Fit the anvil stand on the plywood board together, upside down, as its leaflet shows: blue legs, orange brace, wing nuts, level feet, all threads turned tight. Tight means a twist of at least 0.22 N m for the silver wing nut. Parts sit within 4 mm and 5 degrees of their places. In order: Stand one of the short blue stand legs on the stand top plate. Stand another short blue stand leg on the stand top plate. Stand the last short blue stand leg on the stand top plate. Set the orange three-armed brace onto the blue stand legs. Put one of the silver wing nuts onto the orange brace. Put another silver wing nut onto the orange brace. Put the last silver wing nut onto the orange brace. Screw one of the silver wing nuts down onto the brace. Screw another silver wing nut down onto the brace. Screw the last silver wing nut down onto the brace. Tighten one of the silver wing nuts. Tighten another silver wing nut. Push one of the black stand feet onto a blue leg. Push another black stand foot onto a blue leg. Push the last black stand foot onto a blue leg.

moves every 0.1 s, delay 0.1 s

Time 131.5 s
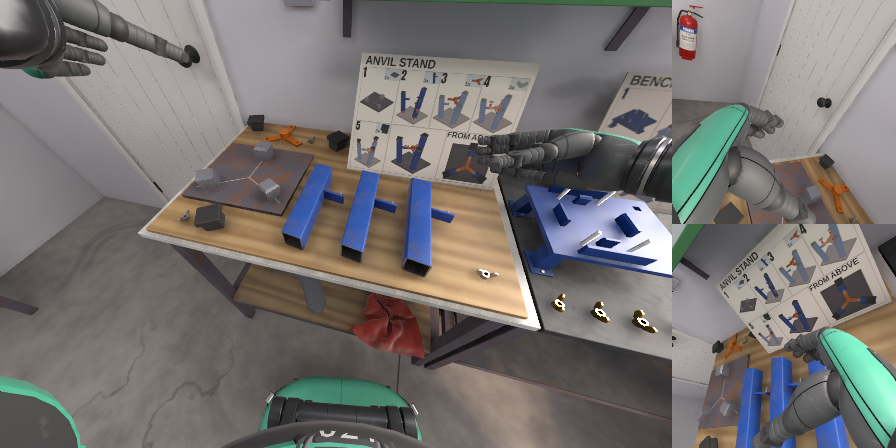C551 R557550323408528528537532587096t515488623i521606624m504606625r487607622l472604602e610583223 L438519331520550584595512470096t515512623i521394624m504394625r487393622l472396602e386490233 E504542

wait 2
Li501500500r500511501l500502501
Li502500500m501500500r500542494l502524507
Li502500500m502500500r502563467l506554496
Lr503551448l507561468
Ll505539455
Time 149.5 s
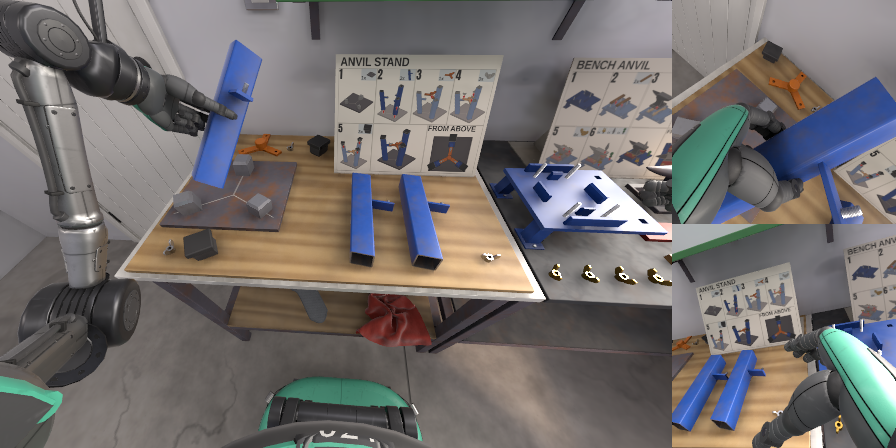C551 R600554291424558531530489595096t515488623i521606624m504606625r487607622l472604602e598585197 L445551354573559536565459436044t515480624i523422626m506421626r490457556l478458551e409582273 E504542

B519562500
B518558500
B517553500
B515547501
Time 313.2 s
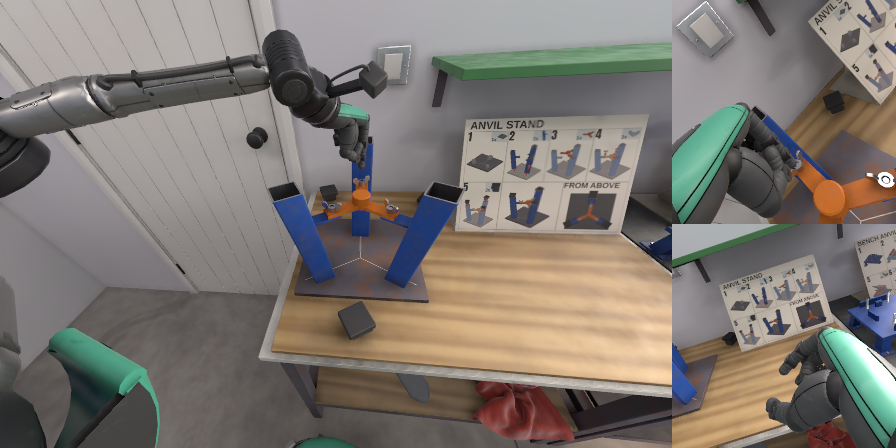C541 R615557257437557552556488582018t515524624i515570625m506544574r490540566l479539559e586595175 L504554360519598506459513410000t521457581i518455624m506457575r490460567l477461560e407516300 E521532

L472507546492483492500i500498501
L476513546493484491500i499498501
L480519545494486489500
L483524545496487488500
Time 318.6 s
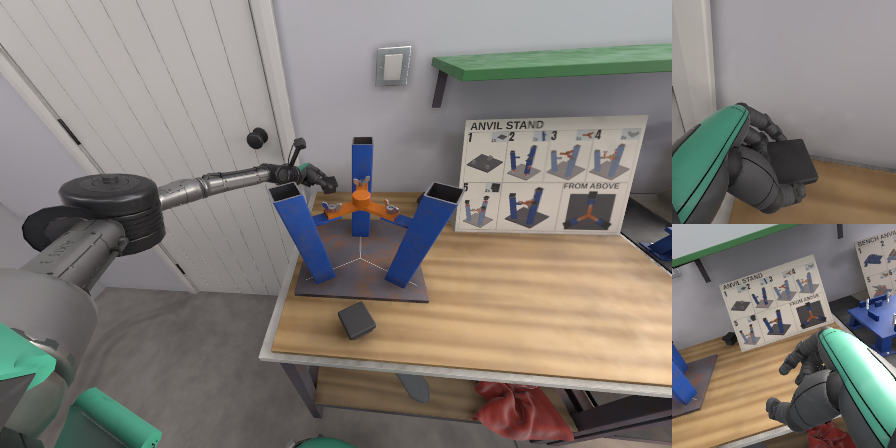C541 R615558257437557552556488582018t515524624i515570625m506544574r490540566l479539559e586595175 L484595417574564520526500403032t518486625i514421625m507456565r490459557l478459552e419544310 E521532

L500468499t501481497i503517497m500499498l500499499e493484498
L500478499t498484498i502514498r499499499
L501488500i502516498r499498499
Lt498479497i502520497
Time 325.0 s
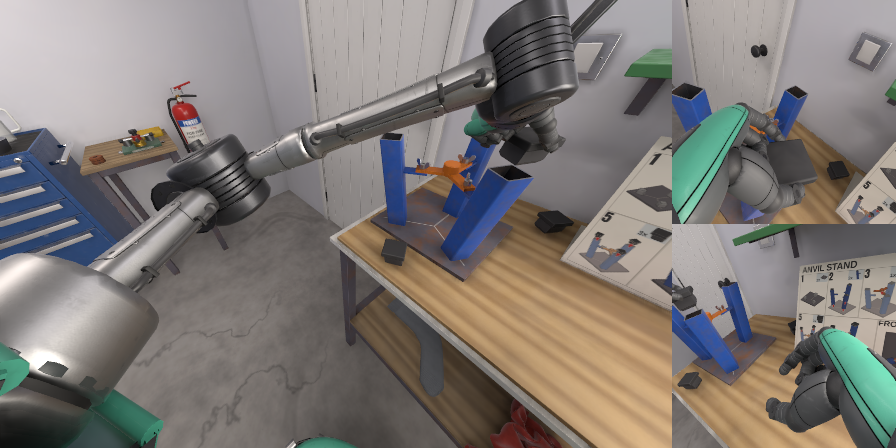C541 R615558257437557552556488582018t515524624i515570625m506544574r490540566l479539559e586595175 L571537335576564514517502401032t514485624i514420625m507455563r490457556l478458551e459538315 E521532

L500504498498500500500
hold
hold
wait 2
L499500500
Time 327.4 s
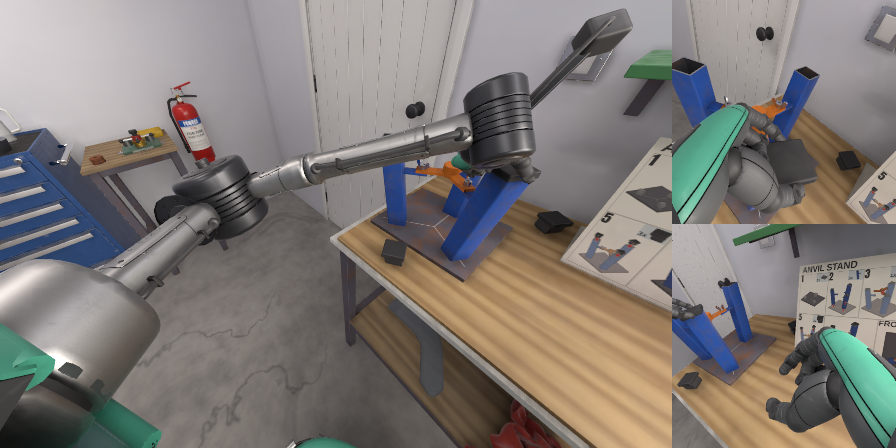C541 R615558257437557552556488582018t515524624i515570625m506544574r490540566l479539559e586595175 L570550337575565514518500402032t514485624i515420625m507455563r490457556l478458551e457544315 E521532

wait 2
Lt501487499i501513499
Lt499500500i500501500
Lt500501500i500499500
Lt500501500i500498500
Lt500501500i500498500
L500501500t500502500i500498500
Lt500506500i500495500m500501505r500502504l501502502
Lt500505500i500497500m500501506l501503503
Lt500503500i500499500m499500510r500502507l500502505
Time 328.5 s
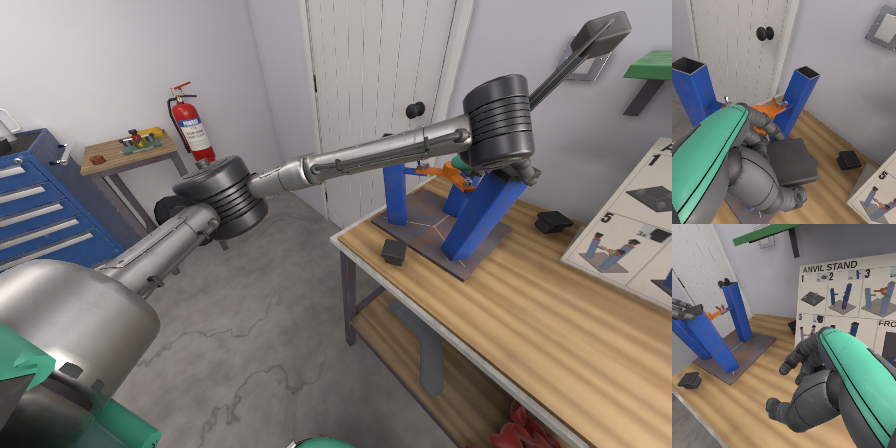C541 R615558257437557552556488582018t515524624i515570625m506544574r490540566l479539559e586595176 L569550337575565514518500402041t514491625i515415625m507456565r490458558l478460552e457544315 E521532

Lm499500509l500501504
L500499501t500502500i500498500m499499509
L499495500m500499507r500500502l501500502
L495489500499500500500t500503500i500497500r500500502l501500502
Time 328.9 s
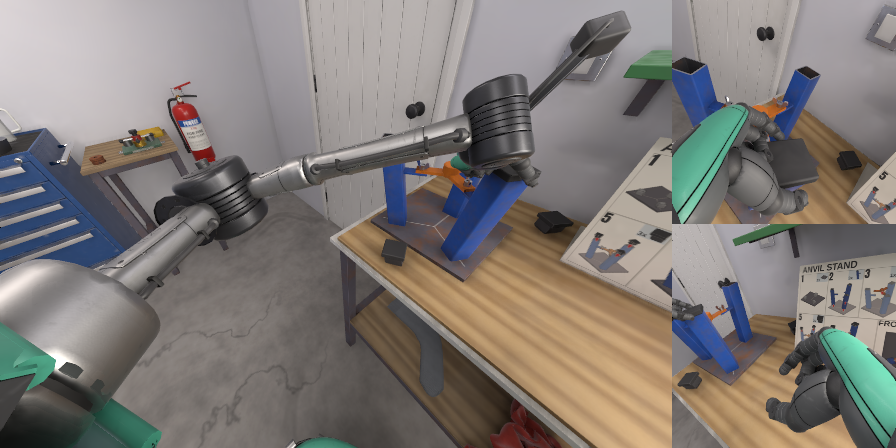C541 R615558257437557552556488582018t515524624i515570625m506544574r490540566l479539559e586595175 L569549337575565514518500402044t515494625i514413625m506456577r490459563l478461557e457544315 E521532

L489483499499501500500m500500499r500500502
L482481501497503500500t500504500i500496500m500500496r500500502l500500502
L473483505493505501500
L464491510489508502500e464499502
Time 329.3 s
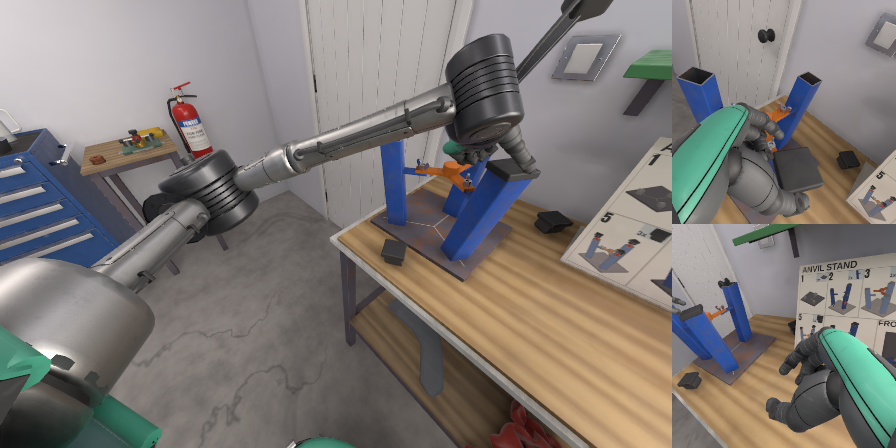C541 R615558257437557552556488582018t515524624i515570625m506544574r490540566l479539559e586595176 L563543337575565509515496401049t514497625i514410625m506456576r490459566l479461559e454542315 E521532

L457502512487512502500e454505499
L455515514488515501500e450514495
L457526513491515500500e451519491
L463537511494515500500e456522487
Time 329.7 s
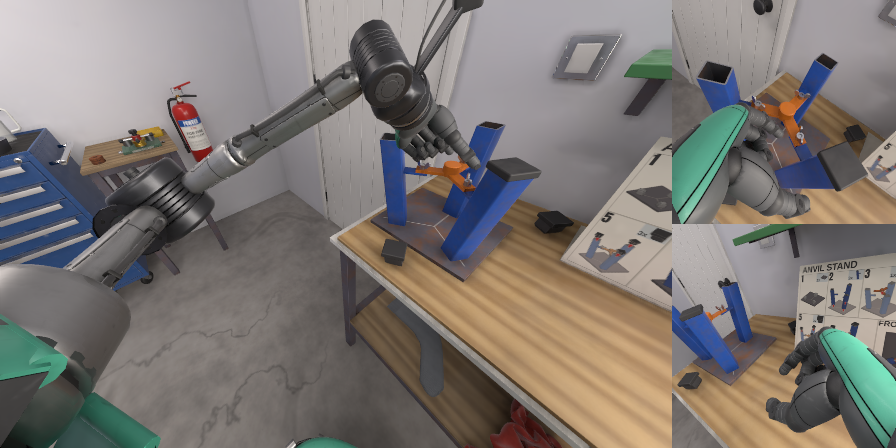C541 R615557257437557552556488582018t515524624i515570625m506544574r490540566l479539559e587595175 L543548341573566482496478402051t515498625i514408625m506456575r490459566l478461560e430547313 E521532

L469542510497514499500e462521485
L474547509501512498500e466520483
L478551507503511497500
L482551507505509496500
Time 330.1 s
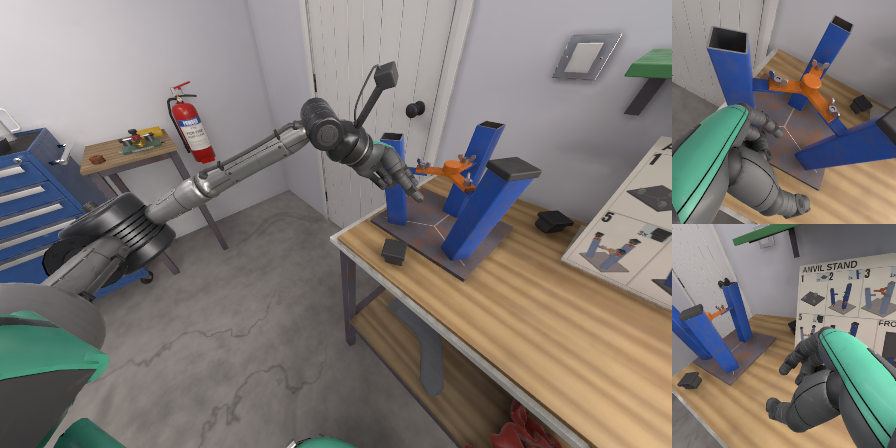C541 R615558257437557552556488582018t515524624i515570625m506544574r490540566l479539559e586595175 L532565344570565469479478405051t515498625i514408625m506456575r490459566l478461560e418554308 E521532

L483553507508507496500
L485550506509506496500
L486546506510504496500
L488537505509502496500
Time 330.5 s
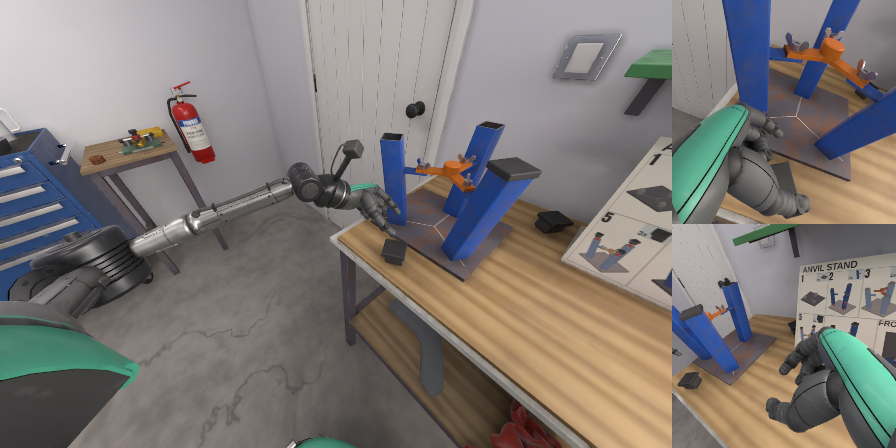C541 R615558257437557552556488582018t515524624i515570625m506544574r490540566l479539559e586595175 L525587347570564469467490406051t515498625i514408625m506456575r490459566l478461560e409562300 E521532

L491525504507501497500
L496513502504501498500
L499505501e498498500
L500501500
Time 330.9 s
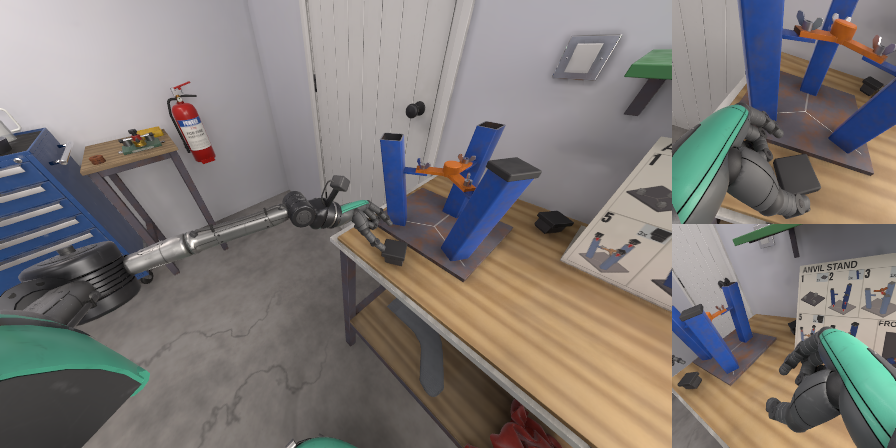C541 R615558257437557552556488582018t515524624i515570625m506544574r490540566l479539559e586595175 L522596348572564473465500406051t515498625i514408625m506456575r490459566l478461560e406565296 E521532

hold
hold
L501503499t501498500i501502500m500501499
L504508498500499500500t501494500i501507500m500501498r500500498l501499499
L508514497t500499500i500501500m500501500r500501500l501500500
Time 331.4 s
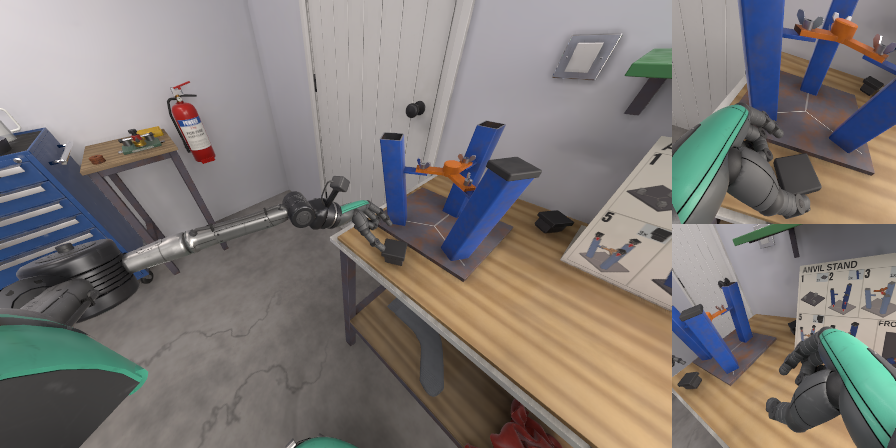C541 R615557257437557552556488582018t515524624i515570625m506544574r490540566l479539559e586595175 L522597348572564473465500406051t515498625i515409625m506456575r490459566l478461560e405565296 E521532

L510518496t500493500i500507500m500500499r500500499l500500499
L509518496t500501500i500498500m500500501r500500501l500500501
L508515496i500499500
L506510497
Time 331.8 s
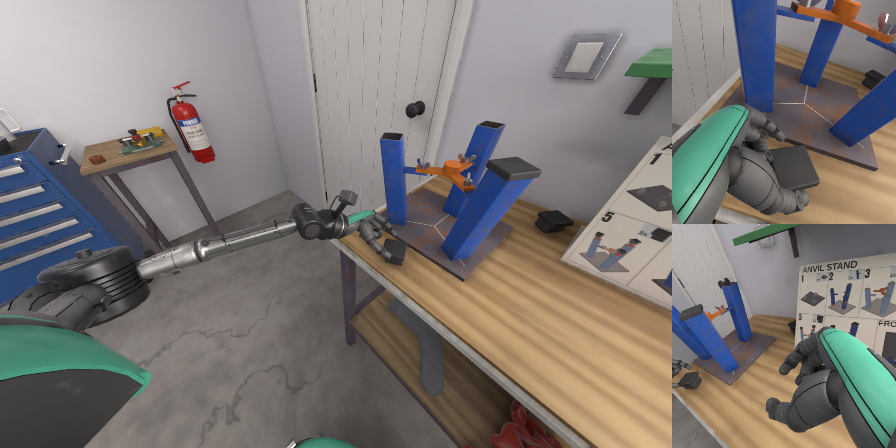C541 R615557257437557552556488582018t515524624i515570625m506544574r490540566l479539559e586595175 L526604347572564474466500406042t515493625i515415626m506457574r490460565l479461559e408569296 E521532

L503506499
L501503499
hold
L500499500
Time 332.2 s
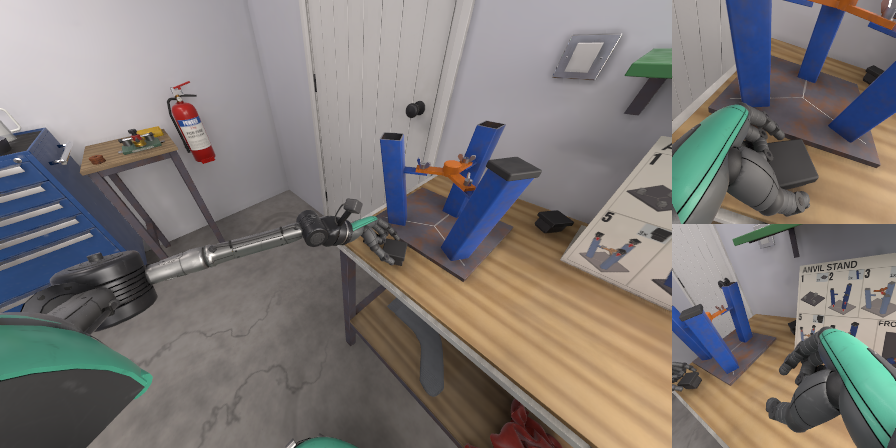C541 R615557257437557552556488582018t515524624i515570625m506544574r490540566l479539559e586595175 L528607346572564474466500406046t515495625i515412626m506457574r490460566l479461560e410571296 E521532

Lt500499500i500502500
Lt500493500i500508500
L500500500t500489500i500511500
Lt500490500i500510500
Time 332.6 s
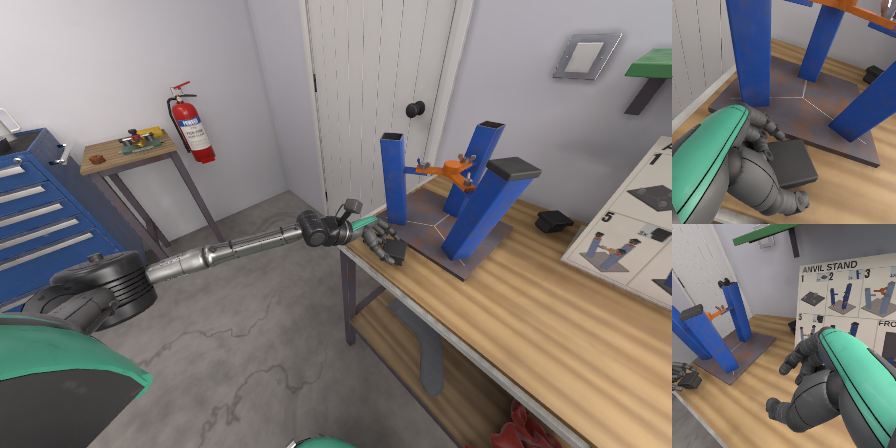C541 R615557257437557552556488582018t515524624i515570625m506544574r490540566l479539559e586595175 L528607346572564474466500406040t515492625i515417626m506457574r490460566l479461560e410571296 E521532

Lt500501500i500501500
Lt500487499i501514498m500500498r500500498l500500498
Lt502472494i503529493m500500497r500500497
Lt503461489i505538488l501500497
L500499500m501500497r500500497l501499497
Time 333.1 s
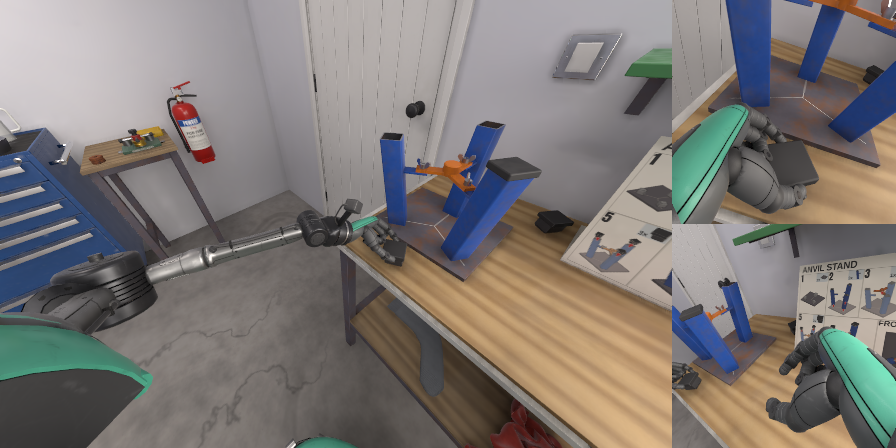C541 R615557257437557552556488582018t515524624i515570625m506544574r490540566l479539559e586595175 L528607346572564474466500406032t515486624i516422625m506457572r490460564l479461558e410571296 E521532

L500495500t503461489i504539487m501500497r500500497
L500490500t504463490i501538488m500500497l501500498
L500482500t506466491i500535489m500500497r500500497l500500498
L499473501t506470493i500531491m500500497l500500498
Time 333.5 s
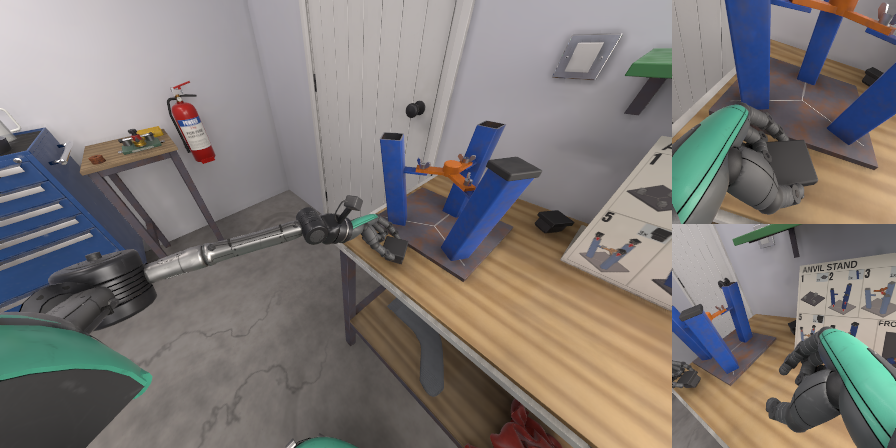C541 R615557257437557552556488582018t515524624i515570625m506544574r490540566l479539559e586595175 L528603346572564474466500406032t513486624i518422626m506457568r490460561l479460555e409570296 E521532

L498465504500500501500t506474494i500527493m500500497r500499497l500500498
L497458508500499501500t503477496i501524495m500500497r500499497l500499498
L496453511500499501500t502480497i502521496l500499498
L494449514500499501500t501481497i502520497m500499498r500499498e500480509
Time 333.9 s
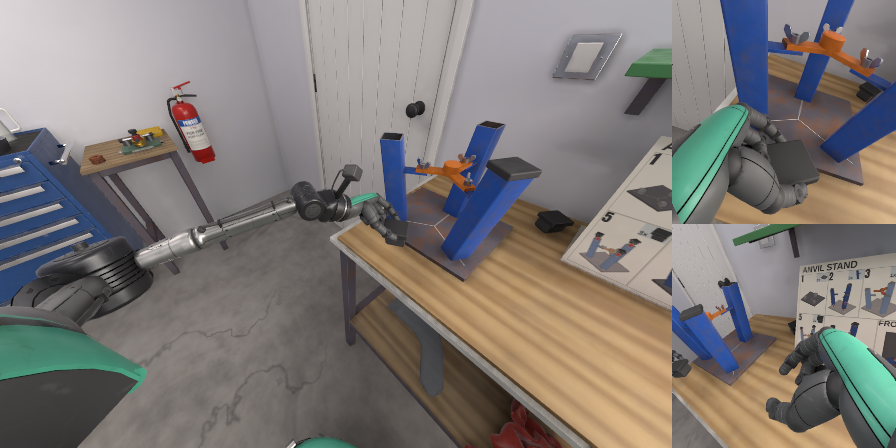C541 R615557257437557552556488582018t515524624i515570625m506544574r490540566l479539559e586595175 L527589348572565475467500406032t517487625i515422625m506457565r490459557l478459552e409566298 E521532

L493447514501500501500t500482497i502519497l500499499e502478510
L493447515501500501500t500479496i502520496m500499499r500499499
L492448516501500500500t501476496i503524495m500499499r499498499
L492448517t501474495i503527494
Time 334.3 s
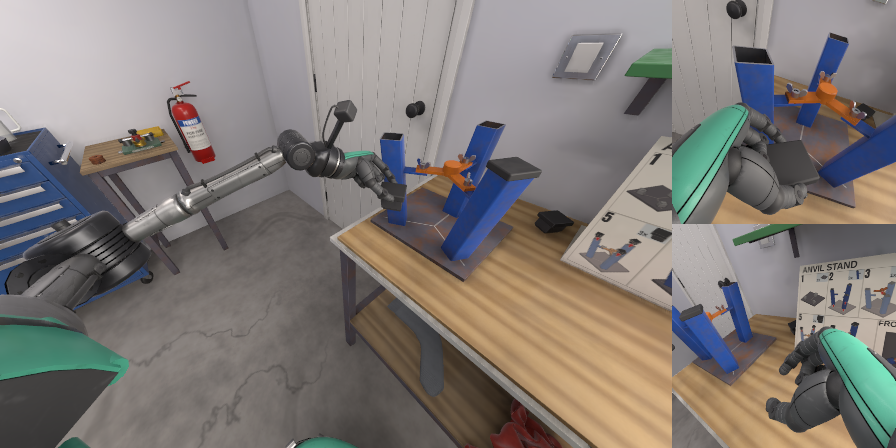C541 R615557257437557552556488582018t515524624i515570625m506544574r490540566l479539559e586595175 L523563356571566476468500405033t516487624i514422625m506455563r490458556l478458551e410556303 E521532

L492449519501501499500t502472494i504528493
L493451522501501498500
L496456527501501497500t501473495
L500462533500501497500
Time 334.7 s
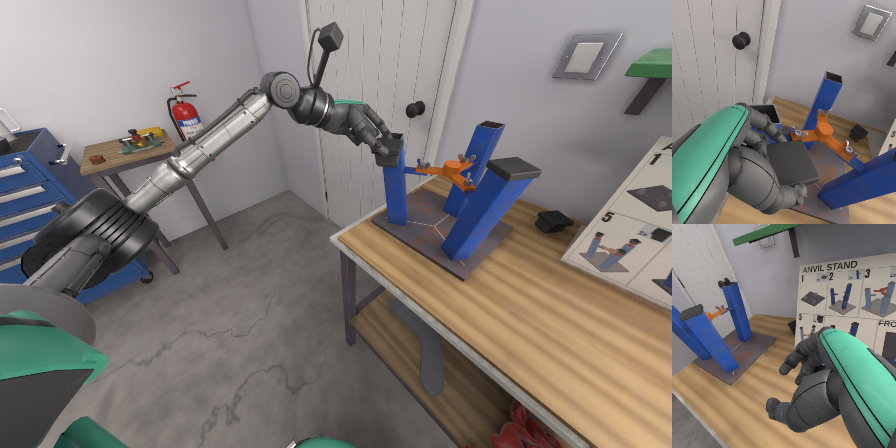C541 R615557257437557552556488582018t515524624i515570625m506544574r490540566l479539559e586595175 L521545364572565476467502406033t516487624i515422625m506455563r489457556l478458551e414551306 E521532

L506473538499501499500e533483515
L511485540499501500500i502527494e538483514
L513498535499500500500e534488510
L512507527499499501500t502474495i502526494
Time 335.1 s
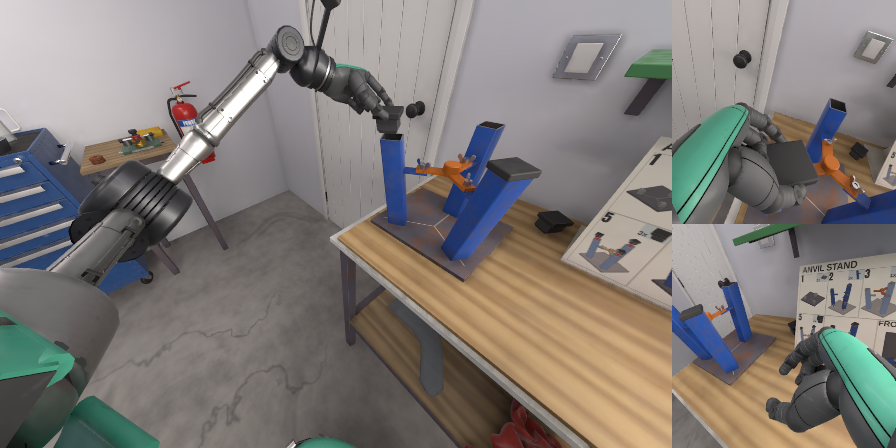C541 R615558257437557552556488582018t515524624i515570625m506544574r490540566l479539559e586595175 L523535381573563473464501407033t515487624i515422625m506455563r489457556l478458551e428545313 E521532

L508509517t502475496i503525495
L504508508t502476496i504524495
Lt501477496i504523495
L500502500
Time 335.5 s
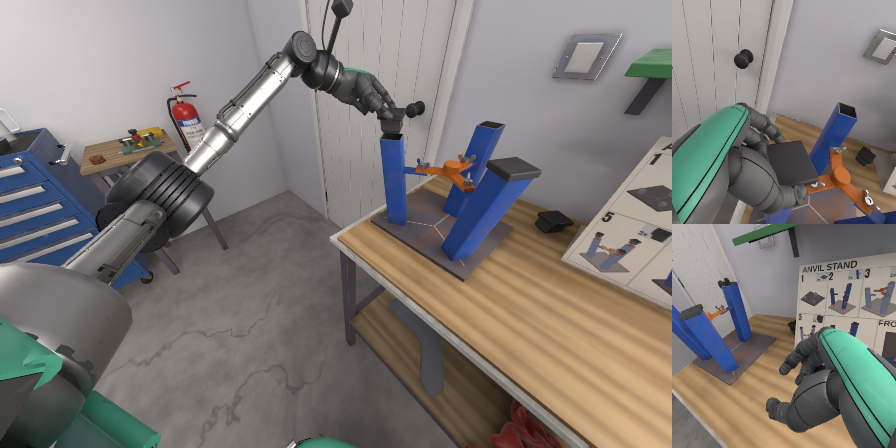C541 R615558257437557552556488582018t515524624i515570625m506544574r490540566l479539559e586595175 L526538387572564473465500406034t516487624i515422625m506455563r489457556l478458551e436543315 E521532

Lt501476496
Lt502474495i503525494
hold
L500502501
L500504502
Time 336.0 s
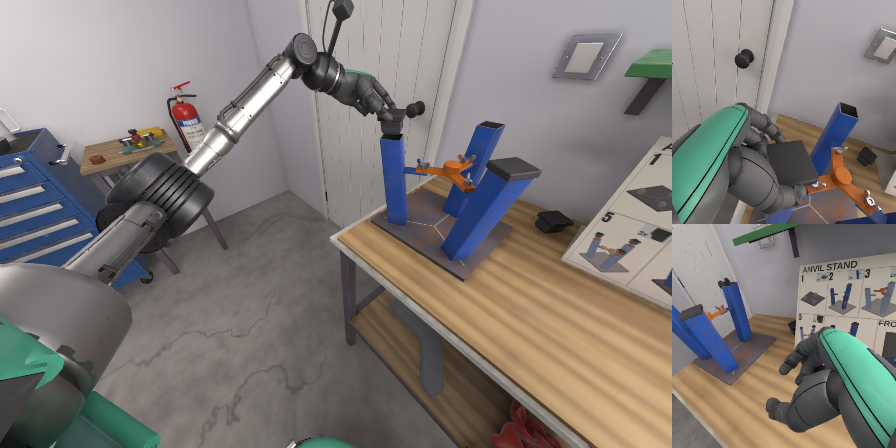C541 R615558257437557552556488582018t515524624i515570625m506544574r490540566l479539559e586595175 L526538387572564474465500406033t515487624i515422625m506455563r489457556l478458551e436543315 E521532

L501506502501500500500
L501508501
L501509500
L501510500
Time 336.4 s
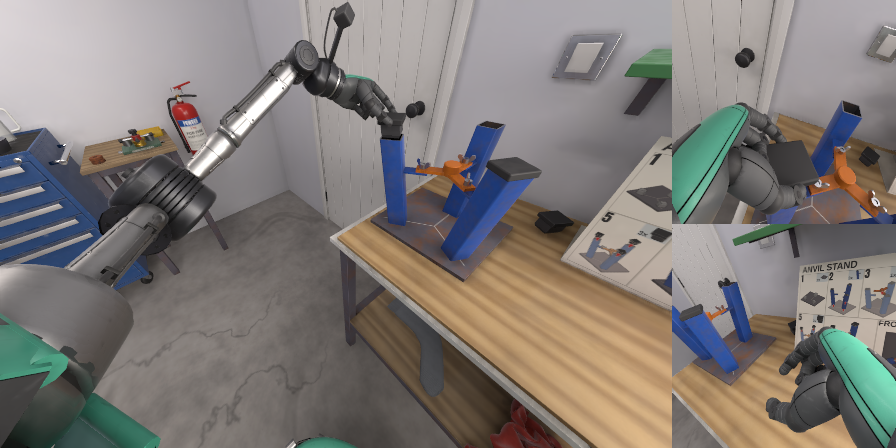C541 R615558257437557552556488582018t515524624i515570625m506544574r490540566l479539559e586595175 L527542388572564474465501406033t515487624i515422625m506455563r489457556l478458551e436545314 E521532

L502514499
L502516499
L502513499
L501509499
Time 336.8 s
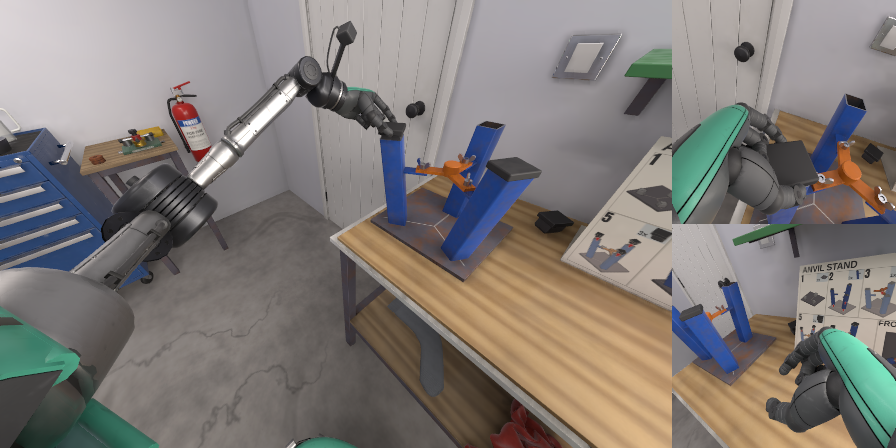C541 R615558257437557552556488582018t515524624i515570625m506544574r490540566l479539559e586595175 L528548388572564474465501406033t515487624i515422625m506455563r489457556l478458551e436548314 E521532

L501504499
hold
L500502500t501473495i503526494
hold
L500500500
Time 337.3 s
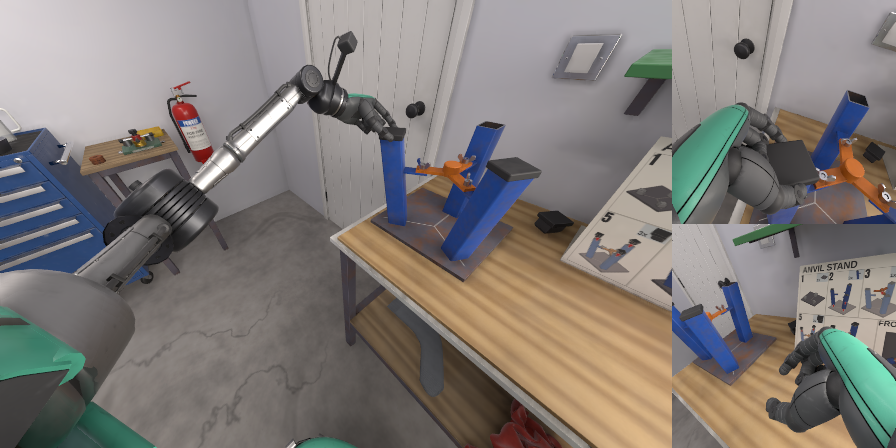C541 R615558257437557552556488582018t515524624i515570625m506544574r490540566l479539559e586595175 L528549388572564474465501406033t516487624i516422625m506455563r489457556l478458551e436549314 E521532

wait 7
Lt501474495i502525494
Lt500488499i501512499
Lt500501500i501500500
Li500499500
Lt500501500i500499500
Lt500501500i500498500
Lt500503500i500497500
Lt499505500i499495500m500501505r500501502l500500502
Lt499503500m500501506r500502506l501502505
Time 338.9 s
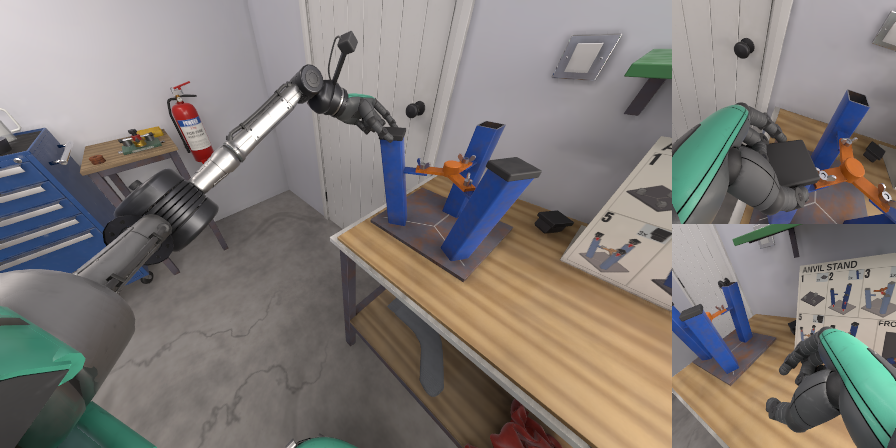C541 R615558257437557552556488582018t515524624i515570625m506544574r490540566l479539559e586595175 L528549387572564474465501406039t516491625i516418626m506455563r489457556l478458551e436549314 E521532

Lt499501500r500502504l500501503
Lt499500500i500498500m500500503r500502506l501502505
L499498500t500502500i500497500m500500504r500501505l501501504
L497496501t500501500i500498500m500500506
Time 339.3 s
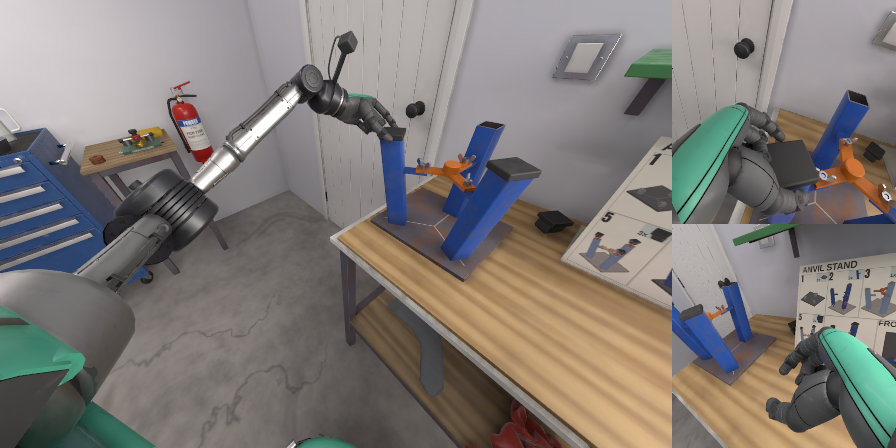C541 R615558257437557552556488582018t515524624i515570625m506544574r490540566l479539559e586595175 L528549387572564474465501406043t515493625i515414626m506456569r490460562l478460557e436549314 E521532

L494489501t500502500i500497500
L491481500r500500501l500500501
L488474494t500504500i500496500
L486471485
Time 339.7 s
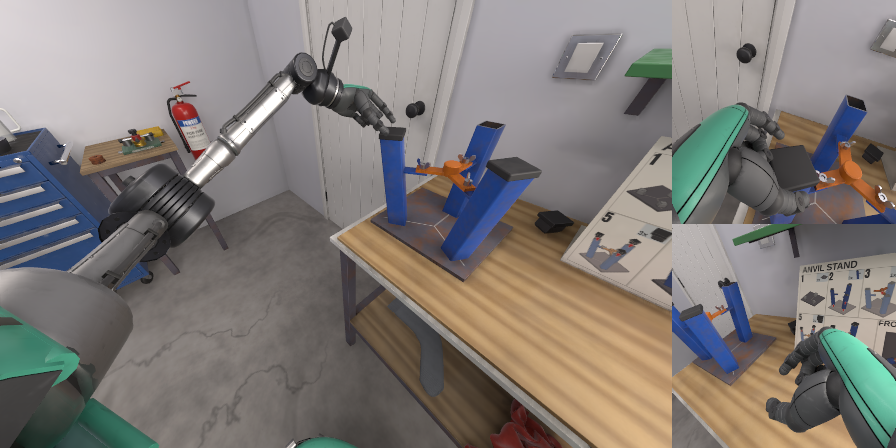C541 R615558257437557552556488582018t515524624i515570625m506544574r490540566l479539559e586595175 L524542387572564474466501406048t515496625i515410626m506456574r490460565l478461559e434546314 E521532

L485471476
L485473470
L488479472
L492486480
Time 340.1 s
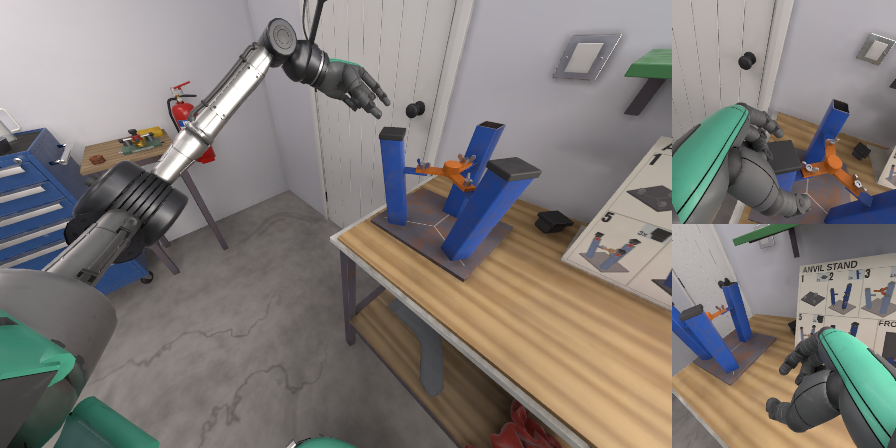C541 R615558257437557552556488582018t515524624i515570625m506544574r490540566l479539559e586595175 L519532377572564475466501406051t515498625i515408626m506456574r490460566l478461559e426544312 E521532

L496493489
L499497496
L500499499
hold
hold
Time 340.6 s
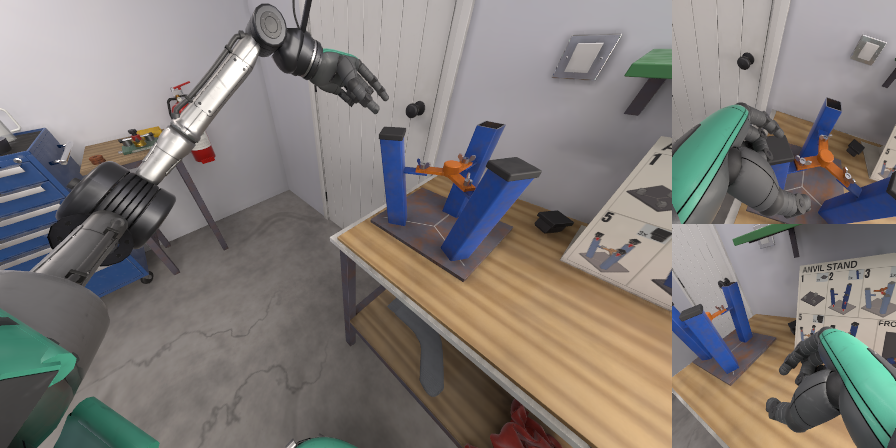C541 R615558257437557552556488582018t515524624i515570625m506544574r490540566l479539559e586595175 L517529373572564474466501406051t515498625i515408626m506456574r490460566l478461559e422544311 E521532

B501502499
B503508495
B505517490
B508525486
B511532482
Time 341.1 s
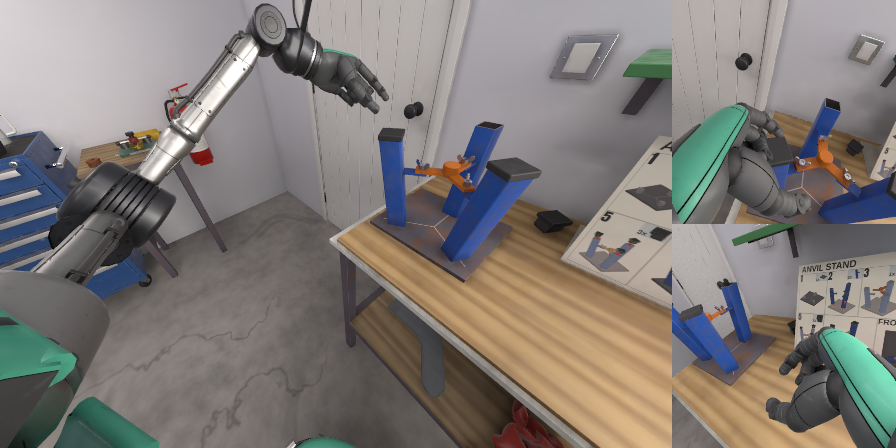C540 R615558257436557552556488582018t515524624i515570625m506544574r490540566l479539559e584595176 L517529373572565474465501406051t515498625i515408626m506456574r490460566l478461559e421544313 E521532

B513539478
B515546474
B518552470
B520557467
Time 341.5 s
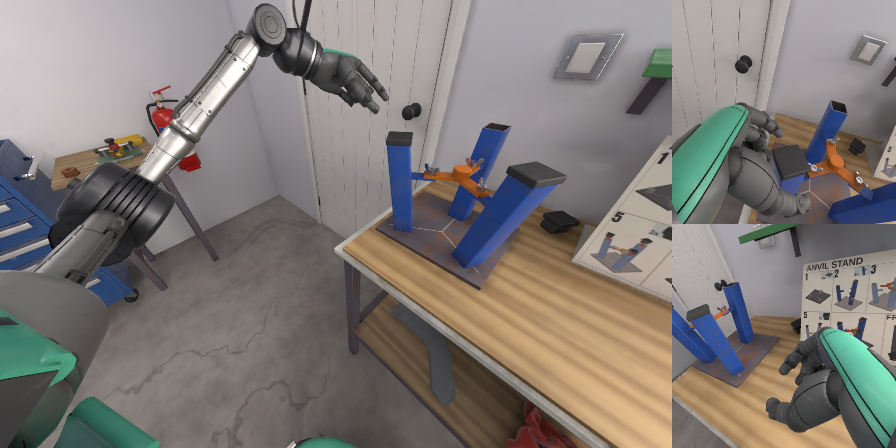C541 R615558257436557552556488582018t515524624i515570625m506544574r490540566l479539559e586595176 L517529373572564474466501406051t515498625i515408626m506456574r490460566l478461559e422544311 E521532

B521561465
B522563463
B523565462
B524566462
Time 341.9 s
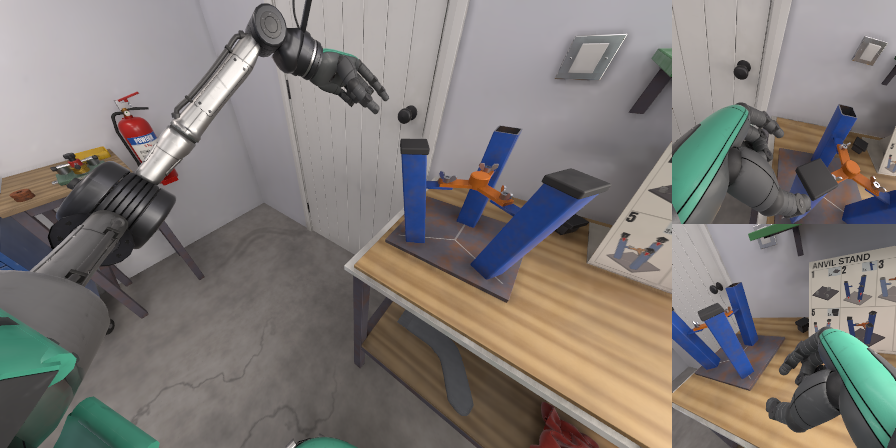C541 R615557257437557552556488582018t515524624i515570625m506544574r490540566l479539559e583595177 L517529373572564474466501406051t515498625i515408626m506456574r490460566l478461559e421544315 E521532

B524566462
B523565463
B522563464
B521560465
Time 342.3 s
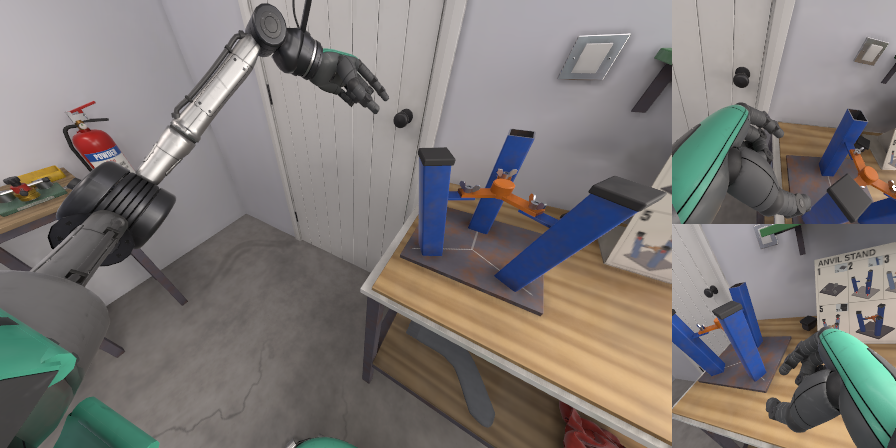C541 R615557257437557552556488582018t515524624i515570625m506544574r490540566l479539559e587595175 L517529373572564474466501406051t515498625i515408626m506456574r490460566l478461559e423544311 E521532

B519555468
B517550472
B515544475
B512537478
